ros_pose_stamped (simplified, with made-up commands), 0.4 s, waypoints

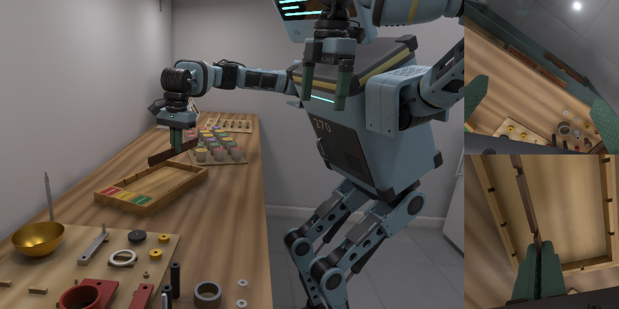R 626 -64 114, 1 0 -100, 72 -70 1, 3. L 386 312 327, 0 0 -100, 0 100 0, 110. Base. Camera 790 892 421, -33 -89 -31, -94 33 5
right_pose: {position: {x: 0.6255, y: -0.0643, z: 0.1139}, orientation: {x: 0.921, y: 0.390, z: 0.003, w: 0.003}}
right_gripper: {position: 0.0028}
left_pose: {position: {x: 0.3860, y: 0.3116, z: 0.3267}, orientation: {x: 0.000, y: -1.000, z: 0.000, w: 0.000}}
left_gripper: {position: 0.1100}
base: {forward: 0.0000, left: 0.0000, turn_left: 0.000}

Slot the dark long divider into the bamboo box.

right_pose: {position: {x: 0.6248, y: -0.0651, z: 0.1143}, orientation: {x: 0.921, y: 0.390, z: 0.004, w: 0.003}}
right_gripper: {position: 0.0002}
left_pose: {position: {x: 0.3851, y: 0.3106, z: 0.3273}, orientation: {x: 0.000, y: -1.000, z: 0.000, w: 0.000}}
base: {forward: 0.0262, left: 0.0327, turn_left: 0.002}
